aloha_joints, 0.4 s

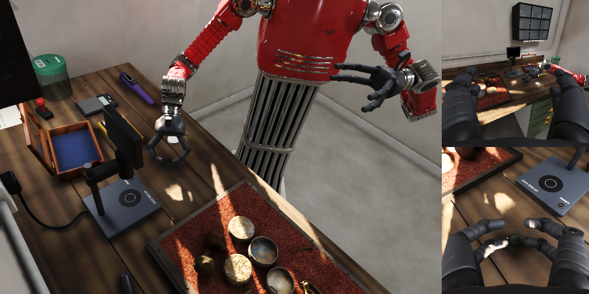R joints -4 33 13 116 -144 65 -90, 516 -421 12, 74 6 -67, 8 -100 0, 26, tips 18 -21 130, 18 21 130, -18 21 130, -18 -21 130. L joints 27 40 -18 135 -95 47 -107, 423 49 314, 34 -94 -7, -94 -34 -2, 126, tips 18 74 147, 18 -74 147, -18 -74 147, -18 74 147. Torso joints 497. Camera 1103 -319 706, -71 6 -71, -5 99 13
[0.475, 0.704, -0.307, 2.361, -1.650, 0.816, -1.863, 1.00, 0.018, 0.074, 0.147, 0.018, -0.074, 0.147, -0.018, -0.074, 0.147, -0.018, 0.074, 0.147, -0.065, 0.572, 0.221, 2.019, -2.507, 1.134, -1.572, 0.21, 0.018, -0.021, 0.130, 0.018, 0.021, 0.130, -0.018, 0.021, 0.130, -0.018, -0.021, 0.130, 0.497]

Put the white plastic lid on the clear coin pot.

[0.474, 0.704, -0.307, 2.361, -1.650, 0.816, -1.863, 1.00, 0.018, 0.074, 0.147, 0.018, -0.074, 0.147, -0.018, -0.074, 0.147, -0.018, 0.074, 0.147, -0.059, 0.582, 0.226, 2.035, -2.500, 1.155, -1.560, 0.23, 0.018, -0.023, 0.130, 0.018, 0.022, 0.131, -0.018, 0.022, 0.130, -0.018, -0.023, 0.131, 0.497]
